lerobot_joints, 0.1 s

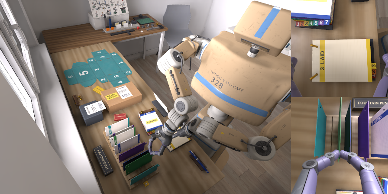R joints 104 -5 -120 74 -66 -8 -85, 534 -98 136, 46 -11 -88, -25 -97 -1, 0, tips 0 -6 145, 0 6 145. L joints 66 -4 -79 77 -70 -17 146, 318 -97 54, -8 -44 -89, -97 24 -3, 126, tips 0 91 136, 0 -90 136. Torso joints 428. Base. Camera 861 111 914, -52 -45 -72, -70 71 7
{"right_j1.pos": 104.3, "right_j2.pos": -5.2, "right_j3.pos": -119.6, "right_j4.pos": 73.5, "right_j5.pos": -65.5, "right_j6.pos": -8.4, "right_j7.pos": -85.1, "right_grip.pos": 0, "right_thumb_x.pos": 0.0, "right_thumb_y.pos": -5.9, "right_thumb_z.pos": 145.0, "right_index_x.pos": 0.0, "right_index_y.pos": 5.6, "right_index_z.pos": 145.4, "left_j1.pos": 66.1, "left_j2.pos": -4.4, "left_j3.pos": -79.4, "left_j4.pos": 76.8, "left_j5.pos": -70.0, "left_j6.pos": -17.0, "left_j7.pos": 145.8, "left_grip.pos": 100, "left_thumb_x.pos": 0.0, "left_thumb_y.pos": 90.8, "left_thumb_z.pos": 135.5, "left_index_x.pos": 0.0, "left_index_y.pos": -90.2, "left_index_z.pos": 136.1, "t1.pos": 427.8, "forward.pos": 0.0, "left.pos": 0.0, "turn_left.pos": 0.0}

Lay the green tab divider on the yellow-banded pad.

{"right_j1.pos": 111.1, "right_j2.pos": -4.0, "right_j3.pos": -115.3, "right_j4.pos": 78.0, "right_j5.pos": -70.7, "right_j6.pos": -4.5, "right_j7.pos": -83.3, "right_grip.pos": 0, "right_thumb_x.pos": 0.0, "right_thumb_y.pos": 6.1, "right_thumb_z.pos": 139.0, "right_index_x.pos": 0.0, "right_index_y.pos": -15.4, "right_index_z.pos": 133.4, "left_j1.pos": 66.4, "left_j2.pos": 2.4, "left_j3.pos": -74.3, "left_j4.pos": 81.1, "left_j5.pos": -67.9, "left_j6.pos": -11.2, "left_j7.pos": 147.3, "left_grip.pos": 100, "left_thumb_x.pos": 0.0, "left_thumb_y.pos": 90.6, "left_thumb_z.pos": 135.7, "left_index_x.pos": 0.0, "left_index_y.pos": -90.1, "left_index_z.pos": 136.2, "t1.pos": 425.4, "forward.pos": 0.0, "left.pos": 0.0, "turn_left.pos": 0.0}
